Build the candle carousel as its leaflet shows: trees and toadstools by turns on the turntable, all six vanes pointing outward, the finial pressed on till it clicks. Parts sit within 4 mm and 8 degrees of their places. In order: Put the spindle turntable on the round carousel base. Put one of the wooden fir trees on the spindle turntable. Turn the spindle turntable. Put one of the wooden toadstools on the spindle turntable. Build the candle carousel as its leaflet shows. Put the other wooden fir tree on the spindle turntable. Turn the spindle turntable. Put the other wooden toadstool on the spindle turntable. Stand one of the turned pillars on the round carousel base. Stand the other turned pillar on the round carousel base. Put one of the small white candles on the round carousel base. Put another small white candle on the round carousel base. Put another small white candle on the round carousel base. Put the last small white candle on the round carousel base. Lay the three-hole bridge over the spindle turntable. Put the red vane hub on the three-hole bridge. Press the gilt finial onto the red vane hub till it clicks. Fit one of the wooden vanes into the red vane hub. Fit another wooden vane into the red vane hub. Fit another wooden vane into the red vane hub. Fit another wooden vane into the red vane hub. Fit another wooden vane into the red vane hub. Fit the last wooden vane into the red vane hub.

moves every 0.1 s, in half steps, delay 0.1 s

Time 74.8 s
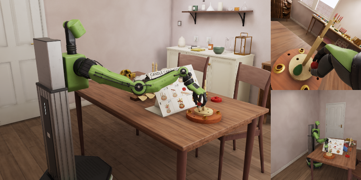C517 R598645630510599505573496431025t515525624i524565626m506566625r490543555e504619635

R500508500500502500500t501511498m500498500
R500510500
R500510500
R500510502
R500510502m499496499
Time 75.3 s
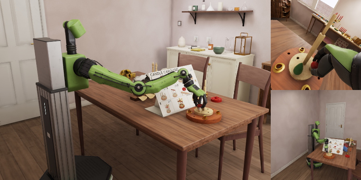C517 R598648630510599505572497431025t515526624i524566626m506567626r490543555e504620635

R500508500
hold
hold
Rt500505499i500497499m500498499
Rt499500500i500499500m501500500
Rt500498500i500501500m500502500
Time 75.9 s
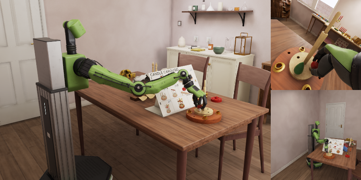C517 R598649630510599505572496431026t515525624i524566626m506567626r490543555e504620635

Rt500497500i500503500m500503500
Rt500497500i500504500m500504500
Rt500496500i500506500m500505500r500499503
Rt501498500m500503500r500498506
Rr500497507
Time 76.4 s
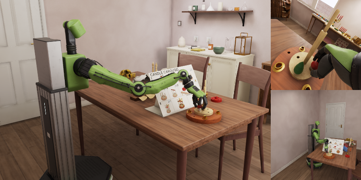C517 R598649630510599505572497431036t514521624i524572626m506572626r490542557e504620635

Ri499500500r500499506
Rr500500504
R496500501500502500500m501500500r500500503
R488500502500506500500
R482500502500510500500
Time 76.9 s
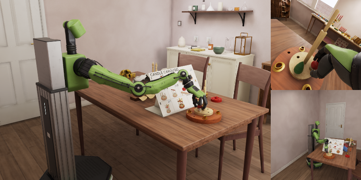C517 R598649630510599505571497430037t515521624i523573626m506573626r490540566e504621635

R477498507500510500500
R476498513500508500500
R477500521
R479502527
R486500528500498500500
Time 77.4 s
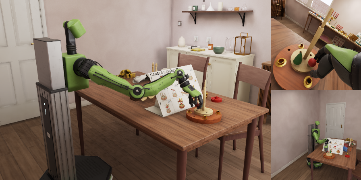C517 R592649634511599505567496426037t515521624i523573626m507573626r490540566e501626633

R492500527500496502500
R497500525500494502500
R501498520500494500500
R502498516500494500500
R501500510
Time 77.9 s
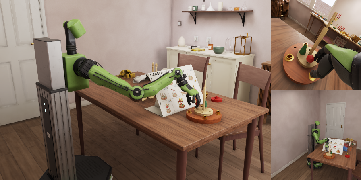C517 R590649640510599505570497429037t515521624i523573626m507573626r490540566e501628635

hold
hold
hold
R496492497500502500500t500505500i500494500m500494500
R493480493500504500500
R493462493t500502500i500498500m500499500
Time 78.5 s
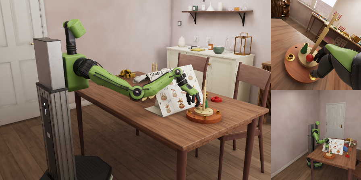C517 R590648640510599505570497429031t515523624i523570626m507570626r490540566e501628635

R495446495500500500500t500505499i500496499m500498499r500500499
R496426497500496502500t500502500i500499500m500499500r500500501
R496410501503494504500r500500501
R493400507507492507500
R488398516512490511500
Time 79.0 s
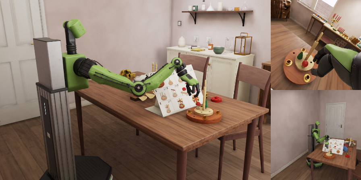C517 R589630639508599507572499430025t515527624i523567626m507567626r490540567e504620636

R488398530514484512500r500500499
R490404544518480512500
R495410555517478508500
R499414565516476502500
R501418570514476496500
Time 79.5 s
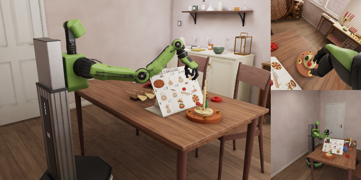C517 R586604651497598521582515444025t515527624i523567626m507567626r490540566e510601645

R502420574511474492500
R504424578509474489500
R507426582506474485500
R507432586506474481500
R508436590503474477500
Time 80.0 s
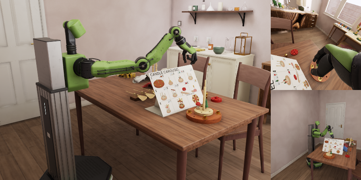C517 R587584671499596529594511467025t515527624i523567626m507567626r490540566e510586656

R511446595501476476500
R511456599501476476500
R512470605499476476500
R510484608497476476500
R511506610495476478500
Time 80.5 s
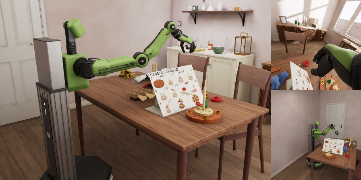C517 R589572700514594531599488491025t515527624i523567626m507567626r490540566e507581672

R510522608495478480500
R507540600496482482500
R505556594496484486500
R503570586495484491500
R500578577495486493500
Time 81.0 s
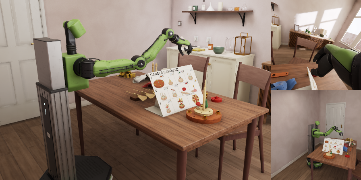C517 R591582724522593530596475508025t515527624i523567626m507567626r490540566e505588681

R497586567496488497500
R494592559494488499500
R492596549494490501500
R489600540494492503500
R488602532495494505500
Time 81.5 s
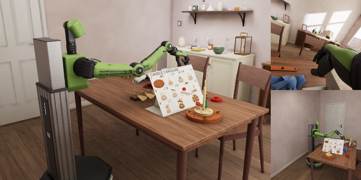C517 R590606739520594527594474520025t515527624i523567626m507567626r490540566e501601687

R487600524493494507500
R486590514493496507500
R487578506493498507500
R488562502495498507500
R492546499497500506500
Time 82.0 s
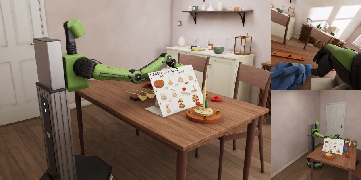C517 R586630743513597522595481525025t515527624i523567626m507567626r490540566e498613689

R496526499
hold
hold
hold
B504500504
B514500516
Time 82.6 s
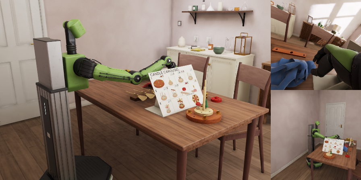C517 R585635743511597521595483525025t515527624i523567626m507567626r490540566e497616688

B529501534
R501506508498498500500 B543502551
R501506510 B553503562
B558504567
B559504567
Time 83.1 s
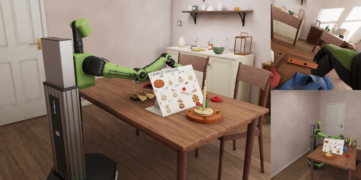C517 R586635781508597522591483539025t515527624i523567626m507567626r490540566e507616715

R498500500 B554503560
B545502550
B533501537
R497494494 B518501520
R499494494
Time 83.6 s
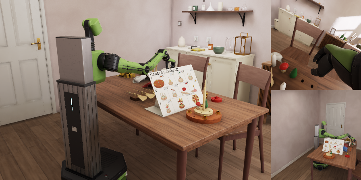C517 R578636838504597523581484557025t515527624i523567626m507567626r490540566e514616757

R501494492
hold
hold
hold
hold
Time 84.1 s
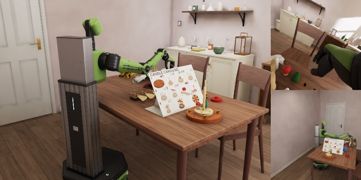C517 R578635840504597523580483557025t515527624i523567626m507567626r490540566e514616759

R498500500
R489506506496496501500
R476514513492490499500
R468518518490484497500
R464520521488482498500
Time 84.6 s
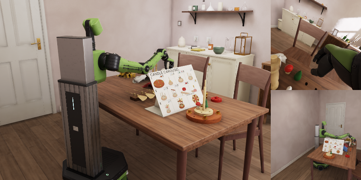C517 R576636841503598521578485560025t515527624i523567626m507567626r490540566e514616760

R468518520488482498500
R474516518488482498500
R482514513490486497500
R487510508494490499500
R492506503
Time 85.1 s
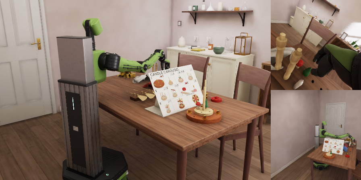C517 R568642845503599510567491574025t515527624i523567626m507567626r490540566e510613763

R498502500498498500500
R500500500
hold
hold
R498514500
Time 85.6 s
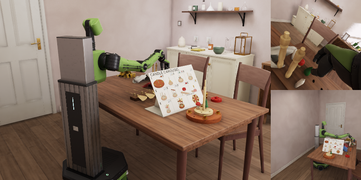C517 R567642845503600508566492575025t515527624i523567626m507567626r490540566e510612763

R498526500
R498536500
R500538500
R500534500
R500522500
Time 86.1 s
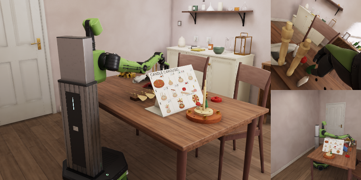C517 R567649845503600508566492575025t515527624i523567626m507567626r490540566e510615763

R500512500
hold
hold
hold
Rt500505500i500493500m500494500
hold
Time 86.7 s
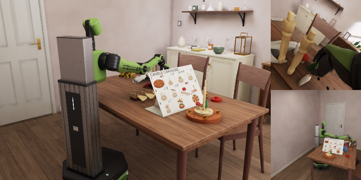C517 R567652845503600509566492575025t515527624i523567626m507567626r490540566e509616763

Rt500505500i500493499m500494499
Rt500504500i500493499m500494499
Rt500504500i500494500m500495500
Rt499500500i501500500m500498500
Rt500505498i500499499
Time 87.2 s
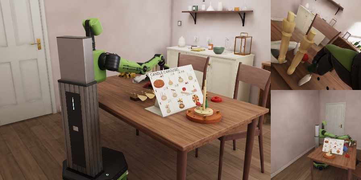C517 R567652845503600509566491575011t515531625i524557626m507559626r490540566e509616763

Rt501510497i499497498m499497498r500500497
Rt501511496i499495498
Rt501510497m499494497r500500497
Rr500500497
hold
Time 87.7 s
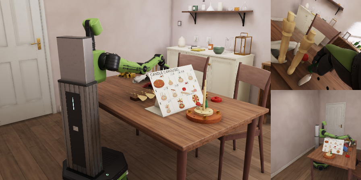C517 R567652845503600508566492575009t515534624i524557625m506559625r490540562e509616763

Rr500500497
hold
Rt501509498r500501497
R498494500
R498484500
R500474500r500501499
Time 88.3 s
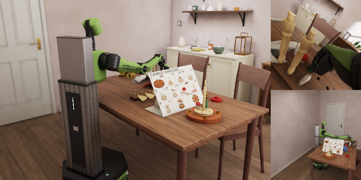C517 R567652845503600508566492575009t515534624i524557625m506559625r490541557e509616762

R500468500
R500474500
Rr500501499
hold
hold
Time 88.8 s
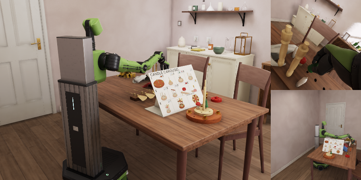C517 R567646845503600509566491575009t515534624i524557625m506559625r490543556e510614763

hold
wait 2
R507486495500502500500
R517470488
R526452480498504498500
R531444476498504498500
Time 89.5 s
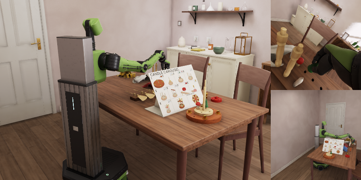C517 R569642844503600508567492574009t515534624i524557625m506559625r490543556e511613763

R533440473498504498500
R529442472496504499500
R523450473
R515464478
R508480487498502500500
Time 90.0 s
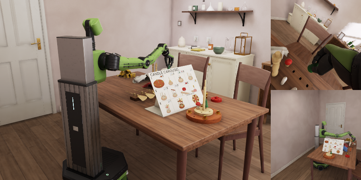C517 R577628837505600506569493572009t515534624i524557625m506559625r490543556e515604761

hold
hold
hold
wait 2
Ri498495499m500493497
hold
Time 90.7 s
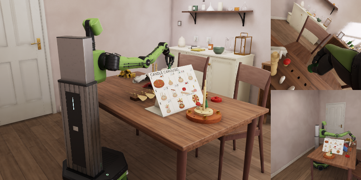C517 R578626836505600505569493572009t515534624i524557625m506559625r490543556e516603761

hold
B497500496
B488500484
B475501468
R501494490 B464501457
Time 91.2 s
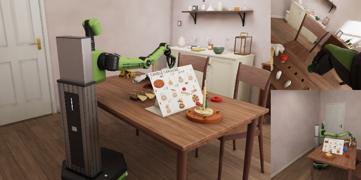C517 R583627821505600504574494567009t515534624i523557626m506559625r490543556e517603750

B456501450
B451502443
R498500500 B451502439
B455501444
B463501454
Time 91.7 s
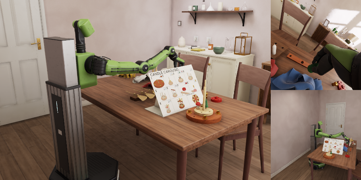C517 R589626766506600503586493551009t515534624i523557625m506559625r490543556e511604715

B473500466
R501502506 B486499483
R501504508
hold
hold
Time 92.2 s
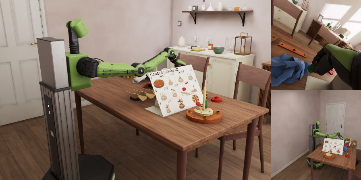C517 R587627746506600503590493544009t515534624i523557626m506559625r490543556e504603696

Rt500509497
hold
hold
hold
hold
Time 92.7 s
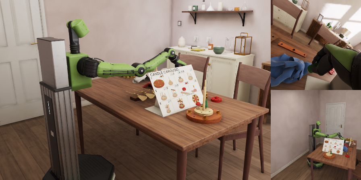C517 R588626744506600503590493543009t515533624i523556625m506559625r490543556e504603695

hold
hold
R500482500 B500500500
R498462500500498500500
R498440498
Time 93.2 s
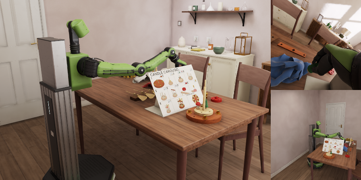C517 R588624744506600503590493543009t515533624i523556625m506559625r490543556e504603695

R497428494
R498414484
R498406472
R500402458500502500500
R503406445500504500500
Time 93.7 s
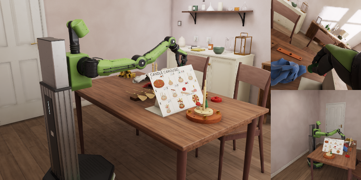C517 R587603740506600503590493544009t515533624i523556625m506559625r490543556e506590695

R507418430500506500500
R509432420500508500500
R514444409500510500500
R515454403500512500500
R517466399500514500500
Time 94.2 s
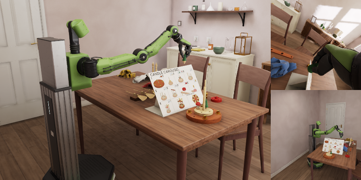C517 R591582717507600503593493536009t515533624i523556625m506559625r490543556e509577684

R516478397500514500500
R518488395500516500500
R516496393500518500500
R514504391498520500500
R512508391498520500500
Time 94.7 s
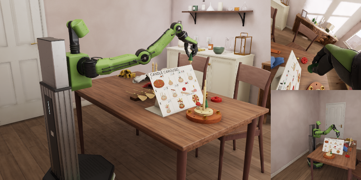C517 R595579692507600502597493523009t515533624i523556625m506559625r490543556e512577673

R512514393500522500500
R508518394500524500500
R504522395500526500500
R502526395498528500500
R500530395498530500500
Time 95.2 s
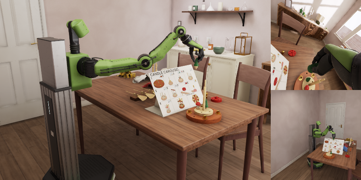C517 R599584660507600500600493499009t515533624i523556625m506559625r490543556e515584656

R496534398500530500500
R495538402500532500500
R492542408500534500500
R491550418498536500500
R492558428498536500500
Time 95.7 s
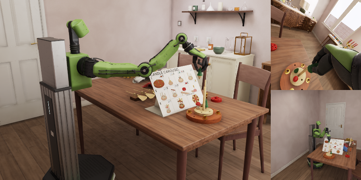C517 R598593637507600498596493472009t515533624i523556625m506559625r490543556e515592645

R497574446498536500500
R503588461500534500500
R508600481500528500500t501508498
R512604496498520500500
R513602508498514500500
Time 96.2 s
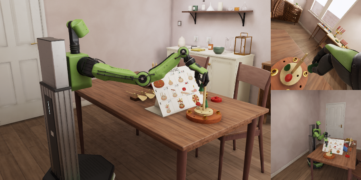C517 R599616626506600496583493445009t515533624i523556625m506559625r490543556e512605636

R510594511500510500500
R507582509500508500500
R505568507500506500500
R503550504500504500500
R500534502
